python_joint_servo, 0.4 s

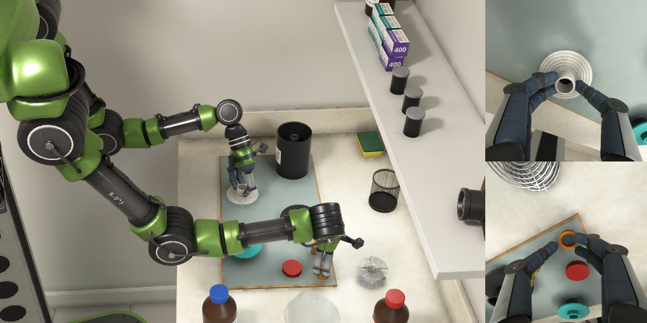R joints 13 26 73 36 -81 115, 652 -288 43, 0 0 -100, -62 -78 0, 24, tips 0 -21 146, 12 20 147, -12 20 147. L joints -12 12 91 36 -86 117, 548 55 38, 0 0 -100, 20 -98 0, 23, tips 0 20 145, 12 -20 147, -12 -19 146. Torso joints 685. Base. Camera 104 -1242 1304, 25 72 -65, 95 -32 1
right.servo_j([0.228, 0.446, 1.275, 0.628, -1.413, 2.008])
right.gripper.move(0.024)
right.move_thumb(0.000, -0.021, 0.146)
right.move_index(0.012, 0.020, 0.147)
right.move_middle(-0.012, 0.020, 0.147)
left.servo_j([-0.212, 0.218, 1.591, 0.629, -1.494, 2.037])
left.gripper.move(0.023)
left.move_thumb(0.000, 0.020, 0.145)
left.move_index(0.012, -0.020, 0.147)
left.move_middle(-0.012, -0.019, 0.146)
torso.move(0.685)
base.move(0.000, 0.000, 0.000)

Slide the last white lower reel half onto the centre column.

left.servo_j([-0.200, 0.266, 1.674, 0.631, -1.607, 2.105])
left.gripper.move(0.008)
left.move_thumb(0.000, 0.011, 0.142)
left.move_index(0.012, -0.012, 0.145)
left.move_middle(-0.012, -0.013, 0.144)
